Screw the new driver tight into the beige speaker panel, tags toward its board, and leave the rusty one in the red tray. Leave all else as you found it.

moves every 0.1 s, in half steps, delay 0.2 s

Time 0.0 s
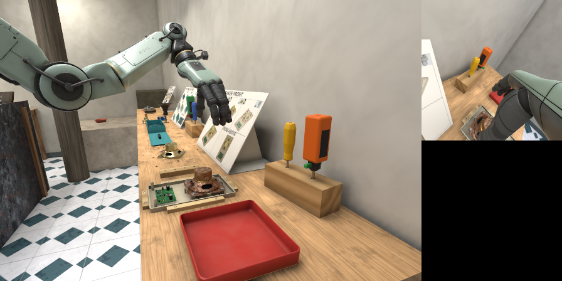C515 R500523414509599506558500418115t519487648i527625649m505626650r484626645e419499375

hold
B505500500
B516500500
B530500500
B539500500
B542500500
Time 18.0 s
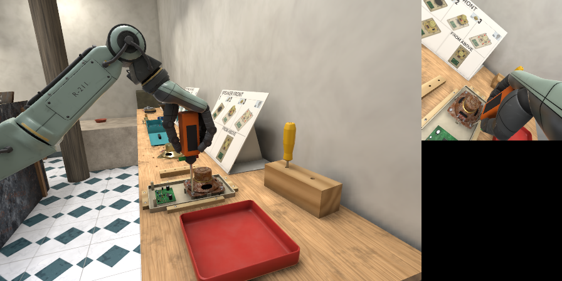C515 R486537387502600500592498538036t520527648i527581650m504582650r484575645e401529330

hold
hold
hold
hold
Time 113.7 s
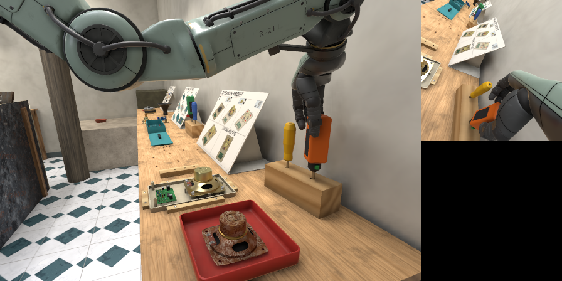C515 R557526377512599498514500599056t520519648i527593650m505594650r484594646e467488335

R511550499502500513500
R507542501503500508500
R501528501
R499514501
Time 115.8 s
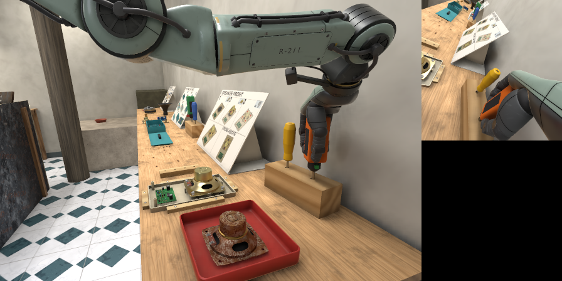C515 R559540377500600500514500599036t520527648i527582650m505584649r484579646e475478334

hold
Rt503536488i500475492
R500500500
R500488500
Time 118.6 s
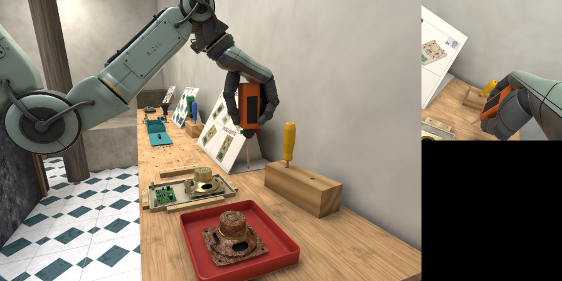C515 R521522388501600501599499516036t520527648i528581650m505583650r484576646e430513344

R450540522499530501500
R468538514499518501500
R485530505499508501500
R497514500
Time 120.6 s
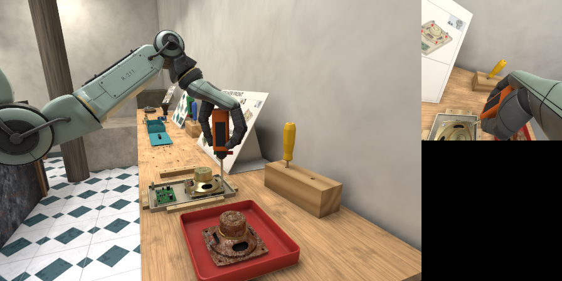C515 R507537394501600500599499487035t520527648i527581650m505583650r484576646e417517344

hold
hold
hold
hold
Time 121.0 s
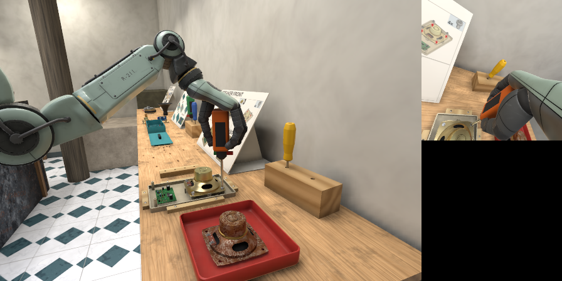C515 R507537394501600500599500487035t520527648i527581650m505583650r484576646e417518344

hold
hold
hold
R499522499
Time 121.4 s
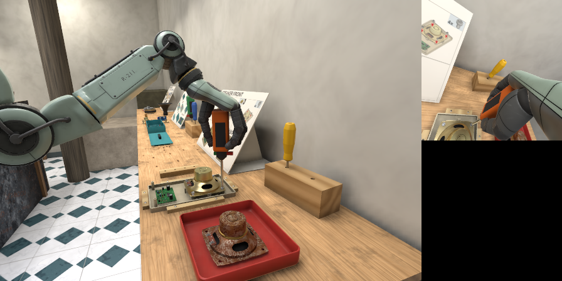C515 R507537394500600500599500487035t520527648i527581650m505583650r484576646e416518344

hold
hold
hold
hold
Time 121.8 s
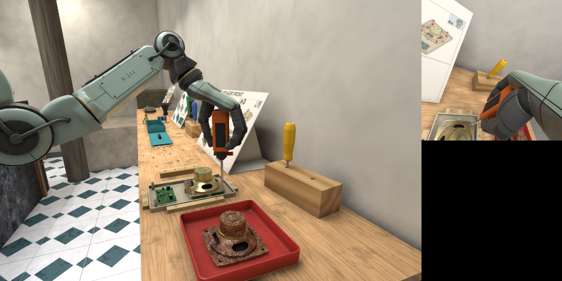C515 R507538394500600500599500487035t520527648i527581650m505583650r484576646e416518344

hold
hold
hold
hold
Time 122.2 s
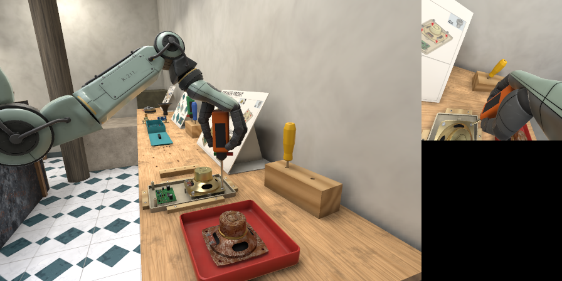C515 R507538394500600500599500487035t520527648i527581650m505583650r484576646e416518344

hold
hold
hold
hold
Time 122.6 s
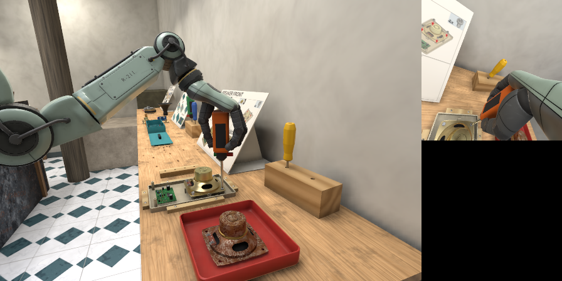C515 R507538394500600500599500487036t518528648i528581650m505584650r484576646e416518344

Rt511537488i499478493m500482495
hold
Rt519538488i498481494m499481494
hold
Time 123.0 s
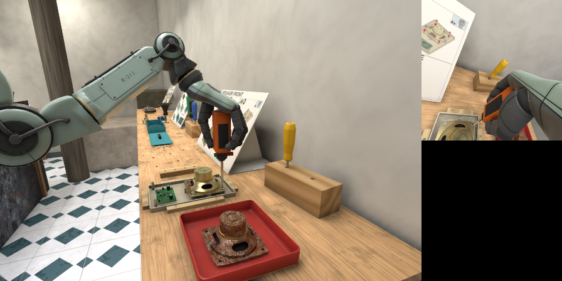C515 R507538395501600500599500489035t509528647i528578649m506586650r484576646e416518344

Rt520539488
Rt521539487
R498510496499496501500
R498502496499480501500t522539487
R497496497500466500500
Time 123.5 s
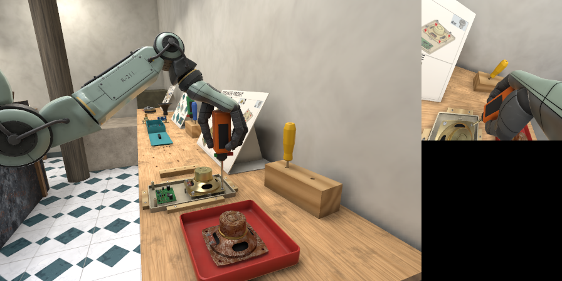C515 R507538394501600500600500490036t510528647i527579649m506586650r484576646e416518343

R497494497500456500500
R496494499500458500500
R496492502501466499500t512539486i499477492m500485495
R497490503501472499500
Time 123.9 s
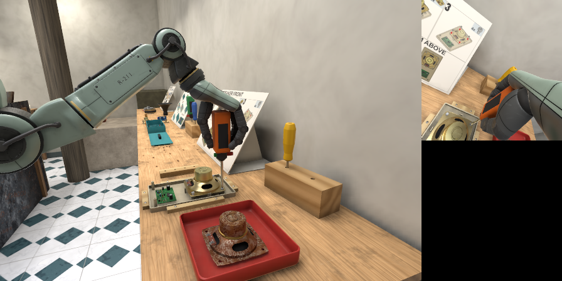C515 R506538394500600500598500520036t522527648i527582650m505582650r484576646e415519340

R497488500500476500500t505538487i500475492m501488496
R499490499501482501500
Rt500537487m501490496
Rt497537487
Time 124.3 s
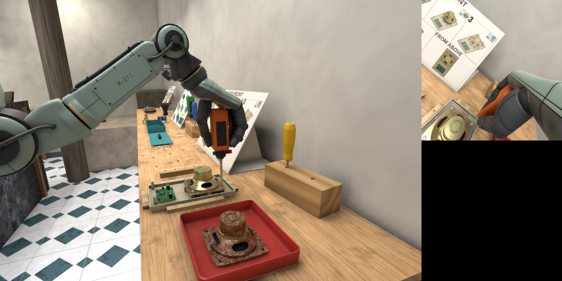C515 R506536394500600500591500542034t530528648i525583650m504579650r484576646e415519337

hold
hold
R500498500500500500500t497537487
R499496499
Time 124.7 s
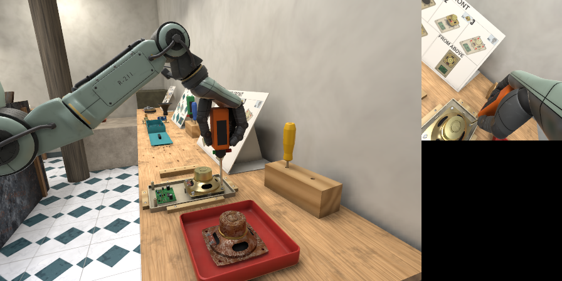C515 R506536394500600500590500543034t528528648i526583650m504580650r484576646e415519337

R497484500t496537487i501474491
R493472499500504500500
R481466494500516500500
R468470487500528500500t498537487m502487495
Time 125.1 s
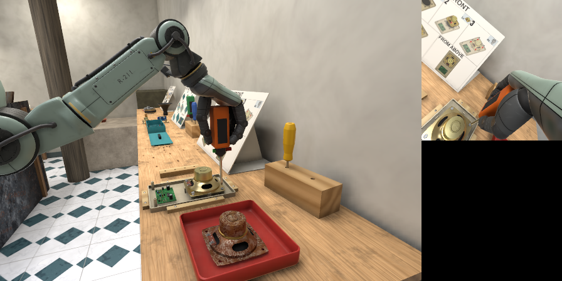C515 R505534394500600500591500542035t525528648i526583650m504581650r484576646e415519338

R460478485500534500500
R458486483499536501500
R457492485499538501500
R457500485499538501500t499536487i500475492
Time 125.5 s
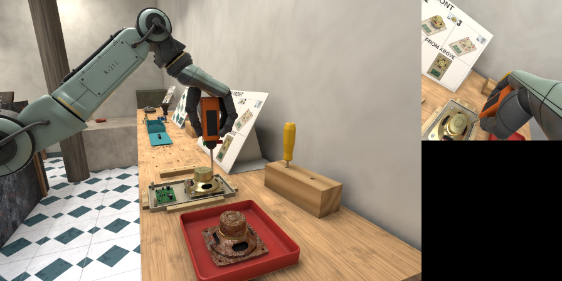C515 R498529391500600501598499522035t523528648i527582650m505582650r484576646e412520338

R460510485497536500500
R464518486497532500500
R476524491500522500500
R487526496
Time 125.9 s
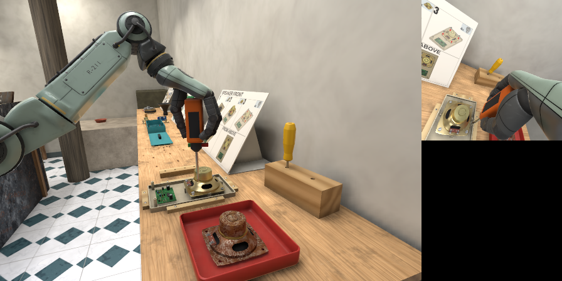C515 R489530388501600500600499494036t521528648i528582650m505583650r484576646e407521337

R496516499499502501500
hold
hold
R499500499
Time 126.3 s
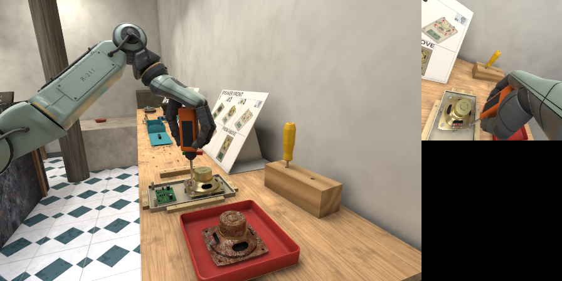C515 R487534387500600500599500487036t520528648i528582650m505583650r484576646e403522335

R499506499
R500512500
R500516500
R500520500
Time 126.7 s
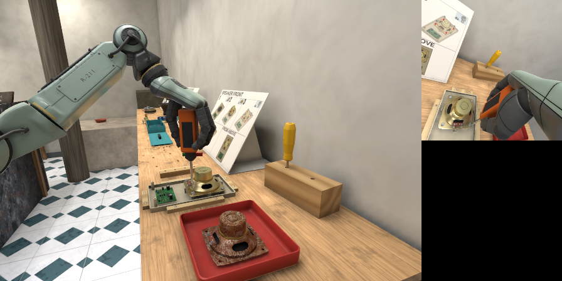C515 R487535387500600500599500487036t520528648i528582650m505583650r484576646e403522335

R499520499
R499524499
R499526499t504537487i499476492
hold
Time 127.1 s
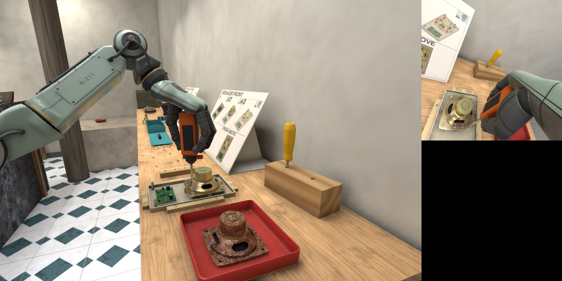C515 R487537387501600501599499487036t520528648i528582650m505583650r484576646e402522334

hold
hold
hold
hold
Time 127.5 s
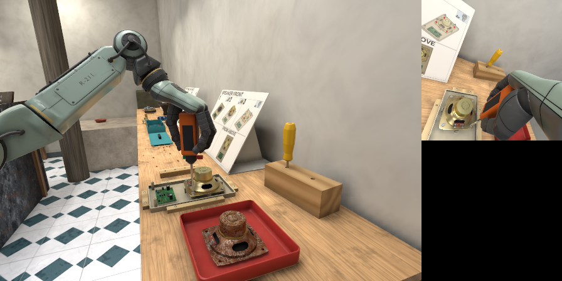C515 R487537387501600500599499487035t520528648i528582650m505583650r484576646e402522334

hold
hold
hold
hold
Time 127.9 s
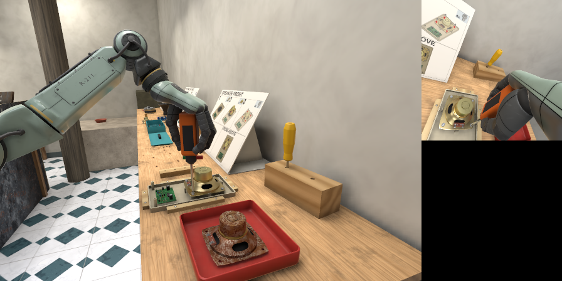C515 R487537387501600500599499487035t520528648i528582650m505583650r484576646e402522334

hold
hold
hold
hold
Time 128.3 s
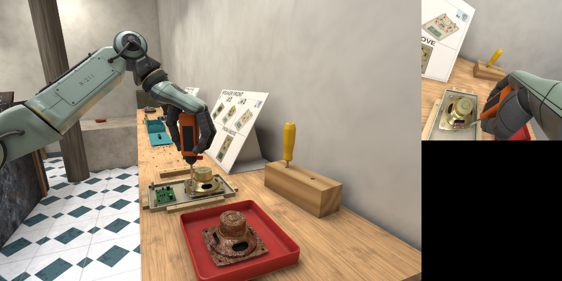C515 R487538387501600500599499487035t520528648i528582650m505583650r484576646e402522334

hold
hold
hold
hold
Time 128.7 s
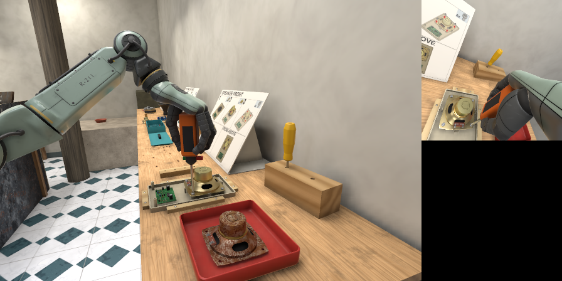C515 R487538387501600500599499487035t520528648i528582650m505583650r484576646e402522334

hold
hold
hold
hold
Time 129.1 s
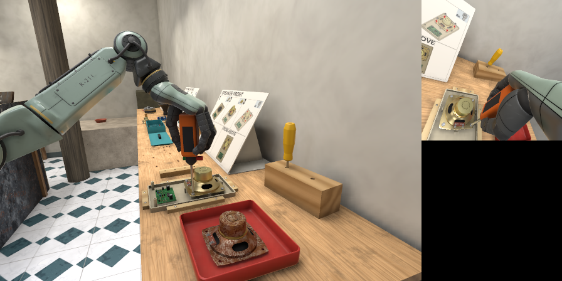C515 R487538387501600500599499487035t520528648i528582650m505583650r484576646e402522334

hold
R500518497
Rt511538488i498479493m499482495
Rt517539488i498482494m499481494
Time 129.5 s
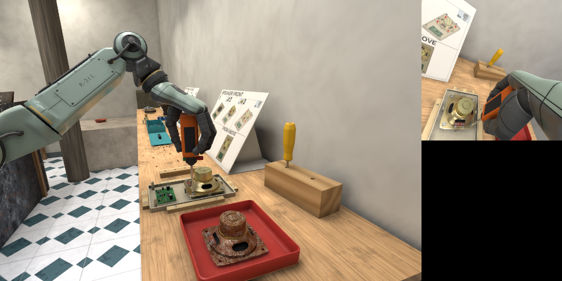C515 R487538388501600500599499488036t512527647i528579650m507585650r484576646e402522333

Rt519539488
hold
Rt521539487
hold
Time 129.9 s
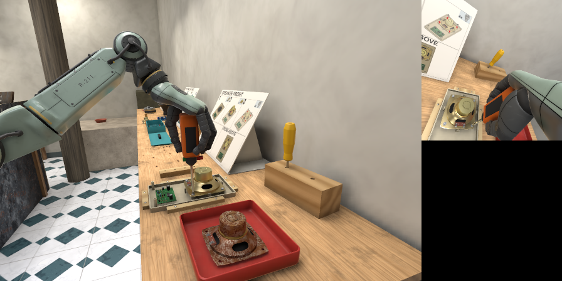C515 R487538388501600501599499489036t509527647i528578649m507585650r484576646e402522333

Rt522540487
R498516496499504501500
R498506496499490501500t523540487m498482494
R498498496499474501500t524540486
R497496497499456501500
R497494500500444500500
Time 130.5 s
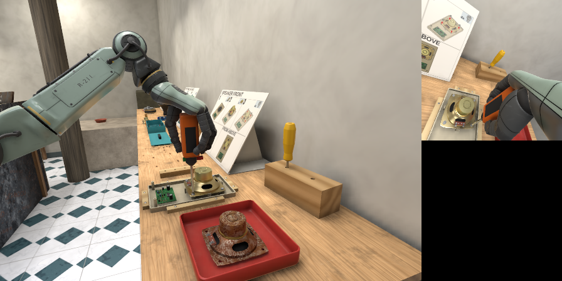C515 R487538387501600500600499498036t513526647i528579650m506585650r484576646e400522331

R496492502503452500500t515540486i499478493m500485495
R496492502503466500500
R497492503500472500500t505538487i500475492m501489496
R499490501500476500500
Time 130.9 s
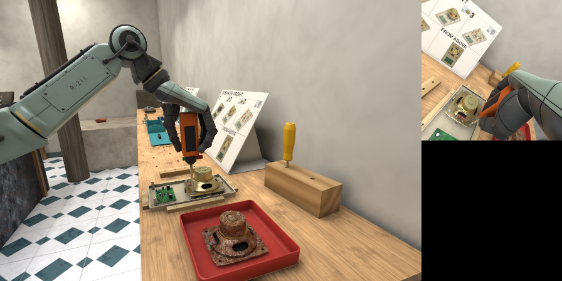C515 R486537387500600500594500535034t528528648i526582650m504580650r484576646e398523328

R497492500t499537487i500474491
R499496499501498501500
Rt497537487
hold
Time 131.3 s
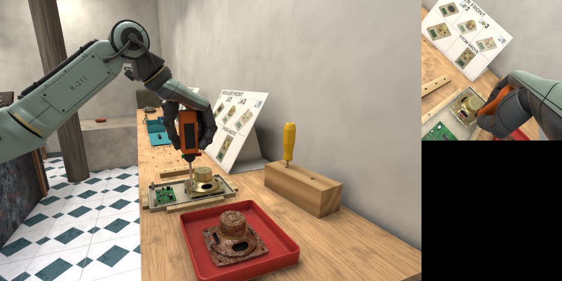C515 R486536388501600500588500548034t531528648i526583650m504579650r484576646e399523328

R500498500t496537487
R499488499
R499476501500502500500t496537487
R496470513500512500500
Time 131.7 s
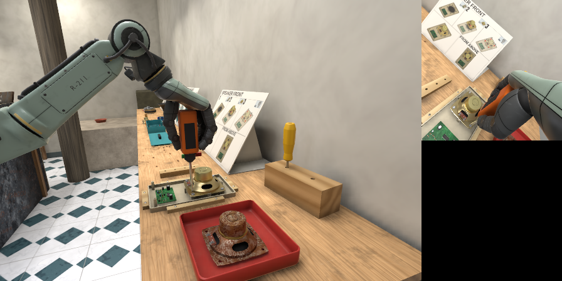C515 R486536388500600500588500548034t529528648i526583650m504580650r484576646e399523328

R494468524500522500500t497537487m502488496
R490476532500530500500
R489484536500532500500
R488490537500534500500t498537487m501487495
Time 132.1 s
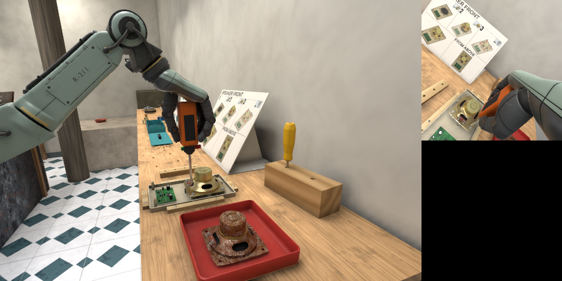C515 R485530391500600501593500537035t524528648i526583650m505582650r484576646e403522332

R489492536500534500500
R490496537500534500500
R489502536499534501500
R489510536499532501500
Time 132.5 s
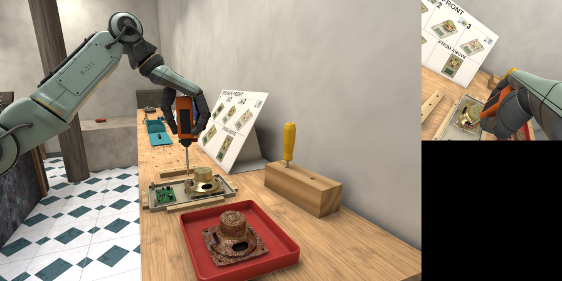C515 R482528398501600501599499515035t522528648i526582650m505583651r484576646e405521338

R492518533500528500500
R494524522500518500500t500536487i501475492m501485494
R496522507
R499512499500502500500
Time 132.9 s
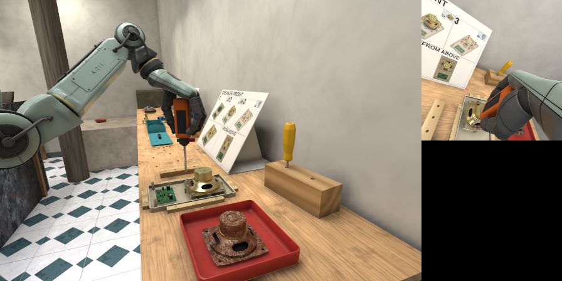C515 R480531406500600500600500490035t521528648i526582650m505583651r484576646e407519345

hold
R500498500
hold
hold
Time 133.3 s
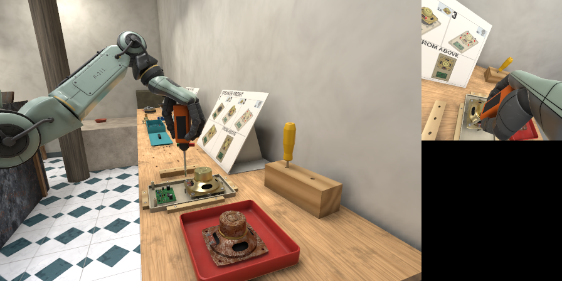C515 R480534407500600500599500487036t519528648i528582650m506584651r484576646e406519345

R500504500
R500512500499500499500
R500518500
R500520500
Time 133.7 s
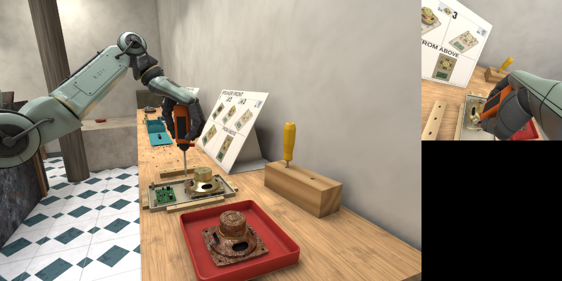C515 R480535407500600500599500487036t519528648i528582650m506584651r484576646e406520345

R500520500
R499524499
R499526499
Rt505537487i498477492
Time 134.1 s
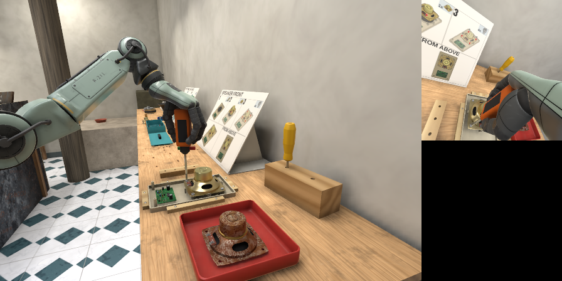C515 R480537407502600500599498487036t518528648i528581650m506584650r484576646e406520344

hold
hold
hold
hold
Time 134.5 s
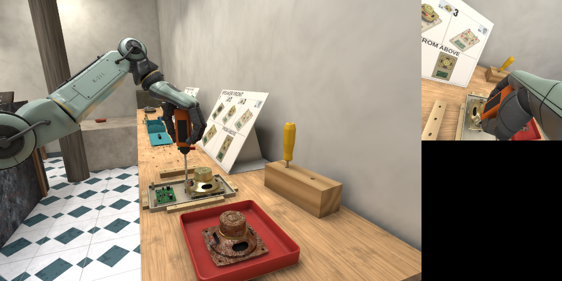C515 R480537407502600500599498487036t518528647i527581650m506583650r484576646e406520344

hold
hold
hold
hold
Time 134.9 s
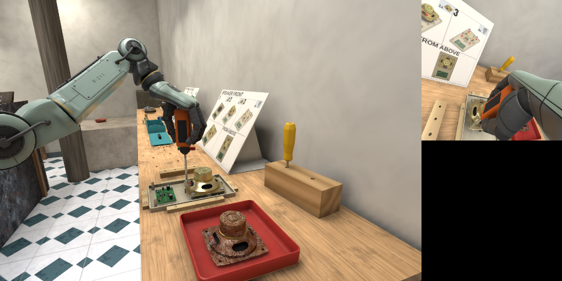C515 R480537407502600500599498487036t518528647i527581650m506583650r484576646e406520344

hold
hold
hold
hold
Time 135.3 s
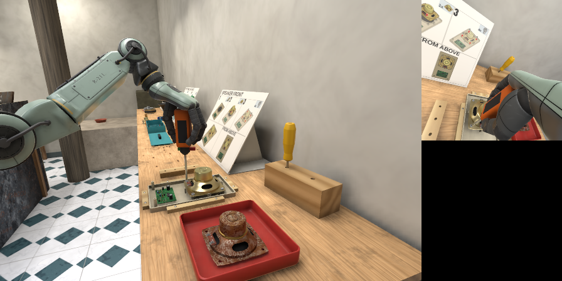C515 R480538407502600500599498487036t519528647i527581650m506583650r484576646e405520344

hold
hold
hold
hold
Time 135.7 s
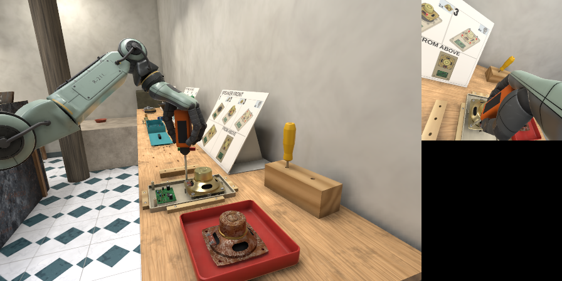C515 R480538407502600500599498487036t519528647i527581650m506583650r484576646e405520344

hold
hold
hold
hold
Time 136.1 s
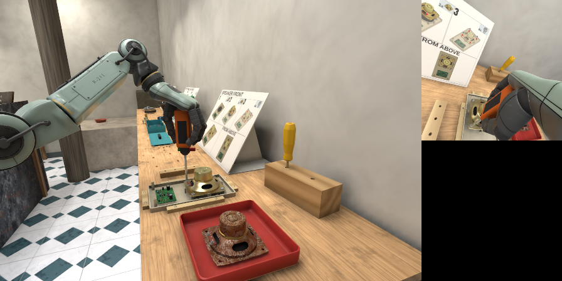C515 R480538407502600500599498487036t519528647i527581650m506583650r484576646e405520344

hold
hold
hold
Rt508537488
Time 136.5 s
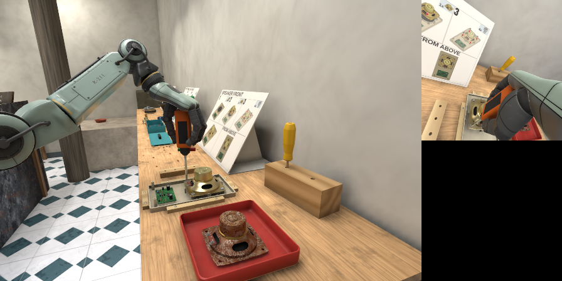C515 R480538407502600500599498487036t517528647i527581650m506584650r484576646e405520344

hold
hold
Rt513537488m499482494
hold
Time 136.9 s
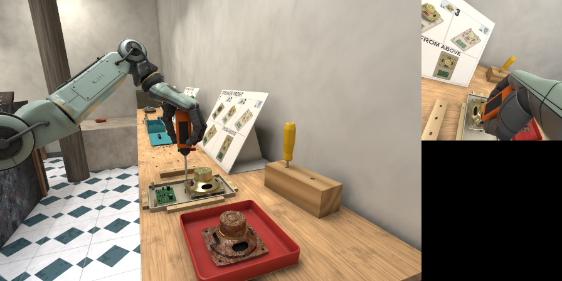C515 R480538408502600500599498488036t513528647i527580650m506585650r484576646e405520343

Rt519538488i499481494m499481494
hold
Rt521539488
R500510494499494501500
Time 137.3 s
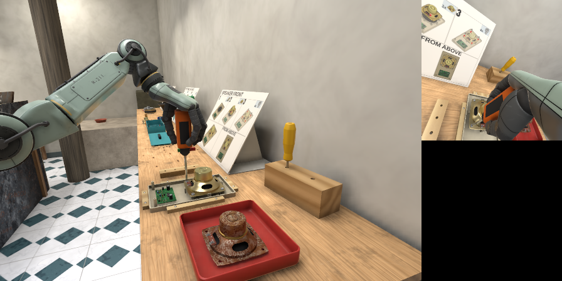C515 R480538408502600500599498489036t509527647i527579649m507586650r484576646e405520343

R498500496499478501500t522539487
R497496497499466501500
R497496500500456500500
R497494500500458500500i499478493m499484495
